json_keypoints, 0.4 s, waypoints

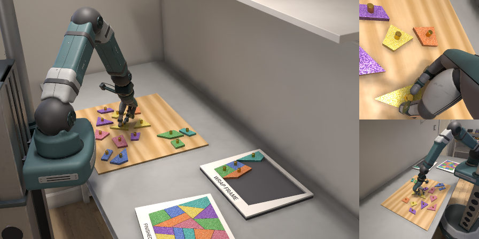R 247 508 24, -27 -21 -94, 56 76 -33, 12, tips 19 14 125, 20 43 117, 5 40 64. Base. Camera 302 -1335 985, 8 88 -46, 99 -11 -4
{"arm": {"points": [279.1, 533.1, 137.2, 238.4, 495.6, 29.5, 256.2, 520.2, 19.0], "thumb": [18.7, 14.3, 124.8], "index": [19.5, 42.9, 117.5], "middle": [5.2, 40.0, 64.2]}, "base": [0.0, 0.0, 0.000]}

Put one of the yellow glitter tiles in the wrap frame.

{"arm": {"points": [279.0, 532.9, 136.9, 240.5, 498.5, 27.9, 254.1, 517.3, 19.9], "thumb": [18.7, 21.3, 124.8], "index": [19.5, 40.9, 115.5]}}
